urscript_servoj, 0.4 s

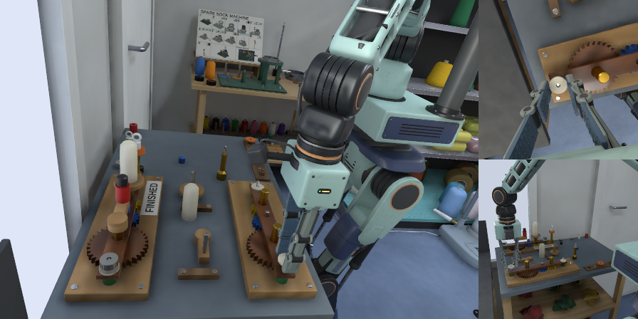R joints -58 52 -9 85 10 44 45, 382 447 83, 0 0 -100, 1 -100 0, 29. Torso joints 423. Base. Camera 572 824 447, -19 -87 -46, -98 14 15
servoj([-1.0055, 0.9072, -0.1513, 1.4822, 0.1699, 0.7661, 0.7826])
rq_move(202)
set_torso([0.423])
set_base([0.000, 0.000, 0.0000])

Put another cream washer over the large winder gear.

servoj([-1.0034, 0.9235, -0.1483, 1.4810, 0.1717, 0.7498, 0.7811])
rq_move(224)
